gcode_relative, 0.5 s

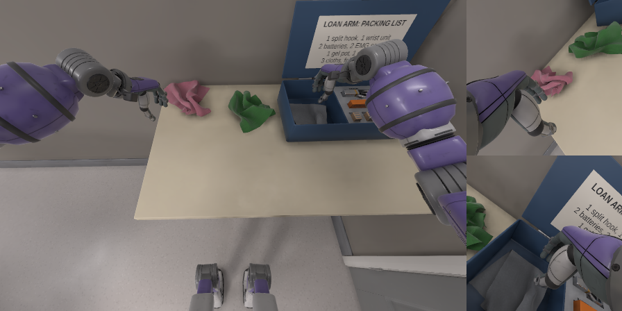R 639 -295 868, 5 0 -100, 100 6 5, 35, tips 15 22 124, 21 72 125, 4 72 125, -13 72 121. L 564 240 871, 0 0 -100, -94 34 0, 50, tips 15 -14 124, 21 -79 126, 4 -80 126, -12 -80 122. Base. Head 0 60. Camera 156 0 1285, 50 0 -87, 0 -100 0

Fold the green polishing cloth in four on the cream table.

T1 G91 G1 X-14.4 Y4.8 Z26.9 A-0.1 B-0.2 C1.4 S35.4
T2 G91 G1 X0.0 Y0.0 Z0.0 A0.0 B0.0 C0.0 S50.2
